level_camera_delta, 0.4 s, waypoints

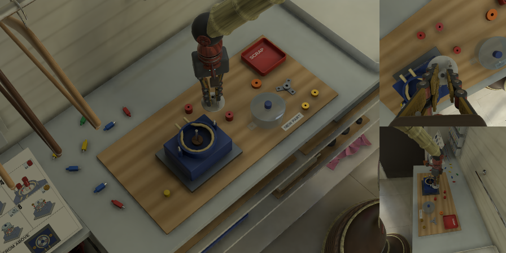R -25 1384 990, 1 100 -1, 99 -1 17, 15. Camera 1563, -5 84 54, 100 7 0

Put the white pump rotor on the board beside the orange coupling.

R554583601501500500494
